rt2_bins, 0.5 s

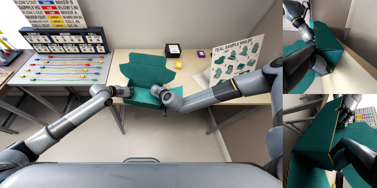R 548 -113 895, 60 -34 -72, 50 86 1, 0, tips 18 34 123, 24 48 124, 6 48 124, -13 47 121. L 556 93 886, 71 -9 -70, 12 99 0, 6, tips 18 -37 123, 25 -59 124, 6 -61 124, -14 -62 120. Base. Head 0 55. Camera 119 -1 1483, 57 0 -82, 0 -100 0

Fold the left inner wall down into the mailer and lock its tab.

0 128 128 128 128 128 128 255 128 128 128 128 128 128 128 128 128 128 128 128 128 128 121 128 128 128 255 127 127 128 127 128 128 128 128 128 128 128 128 128 128 128 128 128
